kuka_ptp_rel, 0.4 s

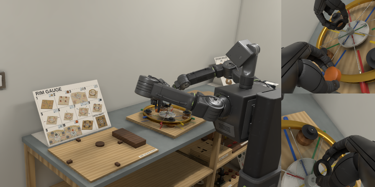R joints 106 19 -117 87 75 -43 55, 607 -5 112, 1 0 -100, 91 41 1, 29, tips 12 17 104, 20 59 105, 6 58 105, -9 36 47, -18 35 43. L joints 111 47 -117 113 71 -46 48, 530 128 129, 0 0 -100, -88 47 0, 22, tips 13 -21 104, 20 -56 105, 5 -56 105, -8 -35 48, -18 -34 43. Torso joints 711. Base. Camera -774 1264 787, 75 -58 -31, -59 -81 7

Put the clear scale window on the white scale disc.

R: PTP_REL {A1 -0.24, A2 0.56, A3 -0.04, A4 0.64, A5 -0.76, A6 0.06, A7 0.42}
R: GRIP(14.5)
L: PTP_REL {A1 -0.01, A2 -0.05, A3 0.02, A4 0.01, A5 -0.03, A6 -0.04, A7 0.06}
L: GRIP(7.7)
